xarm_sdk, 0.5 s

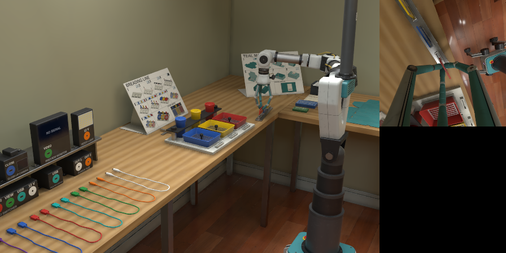R 539 -426 923, 0 0 -100, -60 80 0, 0, tips 0 -5 198, 8 5 199, -5 2 199. Base. Camera -470 2017 1794, 49 -80 -35, -85 -52 0
arm.set_servo_cartesian([539.0, -426.4, 923.3, 179.8, 0.1, -142.9])
arm.set_gripper_position(2)
arm.move_thumb(0.0, -5.4, 198.4)
arm.move_index(7.8, 5.1, 199.5)
arm.move_middle(-4.8, 1.9, 198.5)
base.move(0.0, 0.0, 0.0)

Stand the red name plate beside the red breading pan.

arm.set_servo_cartesian([495.3, -293.4, 933.5, 177.5, -2.3, -147.0])
arm.set_gripper_position(5)
arm.move_thumb(0.0, 3.7, 194.9)
arm.move_index(-7.0, -4.1, 192.9)
arm.move_middle(6.8, -3.9, 193.3)
base.move(0.1, -0.1, 0.0)
